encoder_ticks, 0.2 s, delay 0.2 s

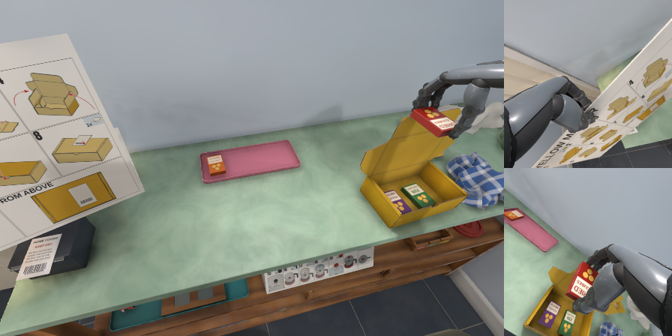R joints -9 68 40 124 79 -88 11, 454 -458 1111, 4 1 -100, 99 12 4, 71, tips 17 4 124, 28 90 125, 6 91 125, -16 86 121. L joints 104 101 -68 113 99 -104 46, 472 366 1263, -29 8 -96, -93 -26 26, 0, tips 17 -39 123, 24 -53 124, 6 -51 124, -13 -51 121. Torso joints 640. Base. Camera 129 -15 1395, 67 -13 -73, -19 -98 0
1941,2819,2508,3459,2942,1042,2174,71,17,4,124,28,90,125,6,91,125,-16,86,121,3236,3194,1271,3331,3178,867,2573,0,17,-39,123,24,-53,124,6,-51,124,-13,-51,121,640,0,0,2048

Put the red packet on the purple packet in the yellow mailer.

1861,2723,2560,3463,2905,1039,2065,56,18,17,124,27,82,125,6,86,125,-16,86,121,3237,3193,1271,3330,3177,865,2573,0,21,-70,107,23,-36,115,6,-38,116,-13,-49,120,640,0,0,2048
